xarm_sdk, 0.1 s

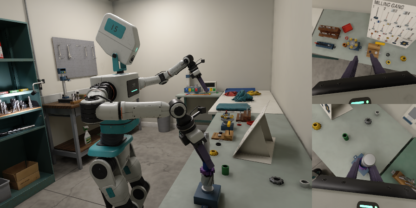R 569 -395 935, 40 20 -90, 45 -89 0, 33. L 570 381 1121, 47 7 -88, 14 -99 0, 48. Base. Camera 570 -1163 1325, -24 95 -19, 97 23 -7
right.set_servo_cartesian([569.3, -394.6, 935.0, 180.0, -26.4, 26.9])
right.set_gripper_position(220)
left.set_servo_cartesian([569.9, 380.8, 1120.5, -179.9, -28.4, 8.1])
left.set_gripper_position(318)
base.move(0.0, 0.0, 0.0)

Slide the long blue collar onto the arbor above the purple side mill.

right.set_servo_cartesian([568.5, -394.8, 932.9, 180.1, -26.2, 26.9])
right.set_gripper_position(319)
left.set_servo_cartesian([570.1, 380.7, 1120.5, -179.9, -28.3, 8.1])
